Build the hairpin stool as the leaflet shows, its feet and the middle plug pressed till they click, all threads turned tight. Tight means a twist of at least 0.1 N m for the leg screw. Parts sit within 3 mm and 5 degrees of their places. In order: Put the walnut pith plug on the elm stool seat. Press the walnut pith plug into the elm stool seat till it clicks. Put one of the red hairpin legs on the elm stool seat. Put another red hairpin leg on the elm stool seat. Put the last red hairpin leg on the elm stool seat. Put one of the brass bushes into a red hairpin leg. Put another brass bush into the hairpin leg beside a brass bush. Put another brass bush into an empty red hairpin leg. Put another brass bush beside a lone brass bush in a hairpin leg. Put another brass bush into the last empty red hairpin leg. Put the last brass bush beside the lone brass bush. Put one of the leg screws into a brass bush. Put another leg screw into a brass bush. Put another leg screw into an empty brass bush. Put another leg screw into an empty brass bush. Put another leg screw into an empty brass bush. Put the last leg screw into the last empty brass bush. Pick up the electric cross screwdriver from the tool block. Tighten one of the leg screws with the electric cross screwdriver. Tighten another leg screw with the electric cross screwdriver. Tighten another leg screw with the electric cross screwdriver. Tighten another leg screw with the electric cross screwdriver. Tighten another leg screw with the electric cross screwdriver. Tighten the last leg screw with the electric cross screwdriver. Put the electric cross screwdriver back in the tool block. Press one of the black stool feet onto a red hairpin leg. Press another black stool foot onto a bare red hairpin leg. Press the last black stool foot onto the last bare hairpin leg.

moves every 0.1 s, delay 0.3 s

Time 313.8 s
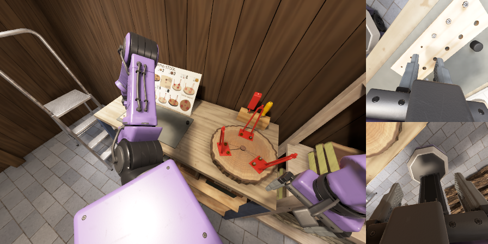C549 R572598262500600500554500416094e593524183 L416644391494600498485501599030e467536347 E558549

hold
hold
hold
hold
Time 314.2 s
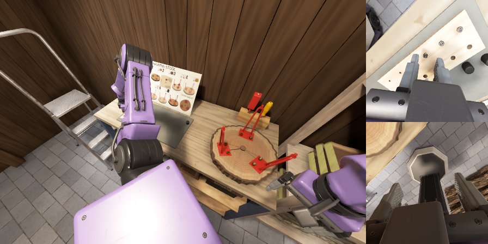C549 R572598262500600500554500416094e593524183 L411650392493600499479500598030e462541349 E558549

L500510500500500501497
L499519499500500501497
L499522498500500501497
L500518499500500500500
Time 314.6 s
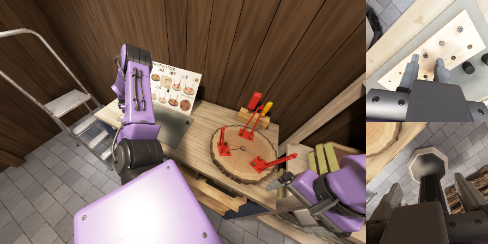C549 R572598262500600500554500416094e593524183 L411650392493600499479500598027e463541349 E558549

L500510500500500500497
hold
L500500500500500500497
hold
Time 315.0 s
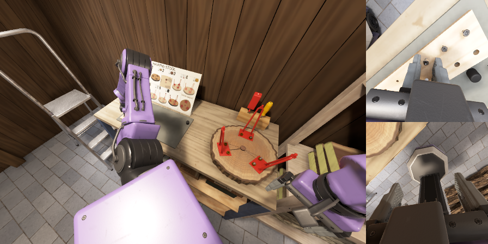C549 R572598262500600500554500416094e593524183 L411657392492600498479500598021e461545350 E558549

L500500500500500500497
hold
L500500500500500500497
hold
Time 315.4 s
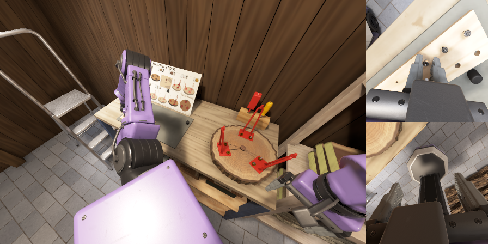C549 R572598262500600500554500416094e593524183 L411657392492600498479500598015e461546351 E558549

L500500499500500500497
hold
hold
hold
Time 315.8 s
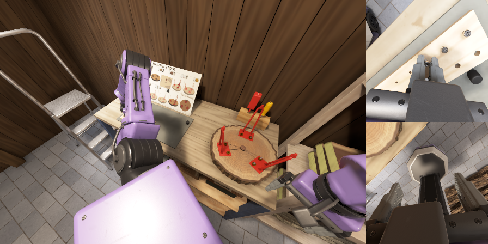C549 R572598262500600500554500416094e593524183 L411657392492600498479500598010e461546351 E558549

L500500500500500500497
L500500500500500500506
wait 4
L500498500500500500490
L500495500
L500491500
L502487499
